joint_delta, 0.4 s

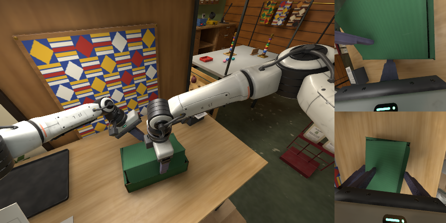R joints 99 20 -113 105 -96 66 -12, 444 -48 889, 17 3 -99, -98 -14 -17, 105. L joints 78 13 -99 50 -61 59 32, 570 -9 838, -6 -52 -85, -12 85 -51, 0. Torso joints 385. Base. Camera 152 -18 1364, 75 -17 -64, -22 -98 0

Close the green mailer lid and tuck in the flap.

R476478517404600536397511 L500498501496502505498500 T499 B500500500
